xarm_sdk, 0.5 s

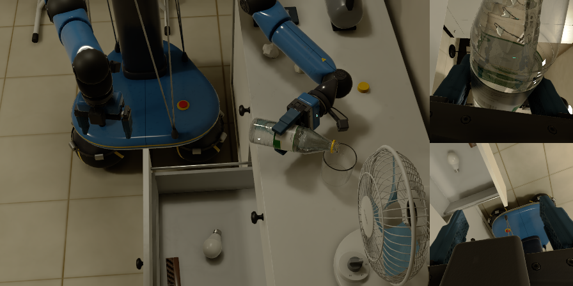R 680 -27 944, 0 0 -100, -19 -98 0, 94. L 725 385 924, 68 -73 -5, -7 -14 99, 67. Camera 1577 178 2143, -57 3 -82, 7 100 -1
right.set_servo_cartesian([680.2, -27.3, 943.9, -179.9, 0.1, -11.1])
right.set_gripper_position(850)
left.set_servo_cartesian([724.8, 384.6, 923.8, 93.1, -8.6, 42.5])
left.set_gripper_position(602)

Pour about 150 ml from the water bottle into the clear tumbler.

right.set_servo_cartesian([679.7, -27.6, 944.3, -179.9, 0.0, -11.1])
left.set_servo_cartesian([723.8, 384.2, 928.2, 92.5, -7.2, 42.6])
left.set_gripper_position(513)
